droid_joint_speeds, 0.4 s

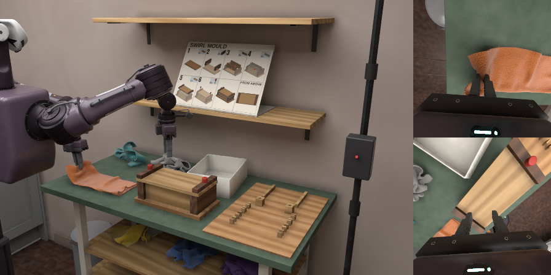R joints 128 50 -129 97 -78 22 -4, 500 -309 1069, 0 1 -100, -70 -72 0, 45. L joints 101 42 -120 99 -60 10 -31, 490 179 923, 0 -14 -99, 4 -99 14, 8. Torso joints 777. Base. Camera -702 -1145 1588, 84 46 -30, 48 -88 0

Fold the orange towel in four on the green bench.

[0.00, 0.00, 0.00, 0.00, 0.00, 0.00, 0.00, 0.59, 0.13, -0.23, 0.14, 0.03, -0.23, 0.07, 0.21, 0.95, 0.000, 0.000, 0.000, 0.000]
